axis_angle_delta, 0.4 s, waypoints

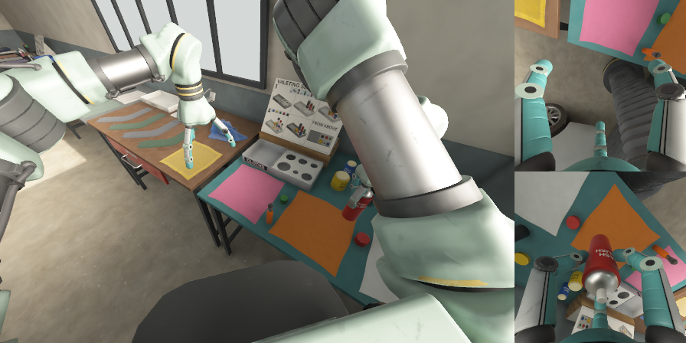R 332 -374 250, 0 0 -100, 62 78 0, 38, tips 0 -27 146, 25 14 146, -21 13 146. L 550 46 348, 0 0 -100, 0 -100 0, 142, tips 0 82 147, 71 -41 147, -71 -41 147. Base. Head -12 45. Camera 107 -19 660, 69 -15 -71, -21 -98 0

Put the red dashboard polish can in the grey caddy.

right position: 0.0 0.0 0.1; gripper: 2.3; thumb: 0.0 2.3 -1.0; index: -3.0 -1.8 -1.8; middle: 2.7 -1.4 -1.6
left position: 0.0 0.0 0.0; rotation: -0.58 -0.81 -0.08 0.1
base: 0.3 -3.3 13.8
